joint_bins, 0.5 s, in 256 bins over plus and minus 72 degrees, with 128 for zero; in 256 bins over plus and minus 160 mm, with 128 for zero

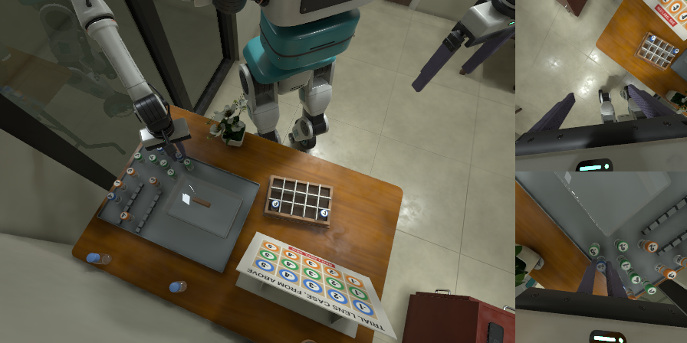R joints 61 112 -98 120 -99 55 13, 208 -514 50, 0 0 -100, -5 -100 0, 22. L joints 106 32 -74 98 -72 112 -109, 420 133 379, 0 0 -100, 0 -100 0, 128. Torso joints 367. Base. Camera 652 -419 852, -34 15 -93, 38 93 1

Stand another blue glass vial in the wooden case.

131 135 136 133 134 138 124 19 128 128 128 127 128 128 128 255 126 128 128 128
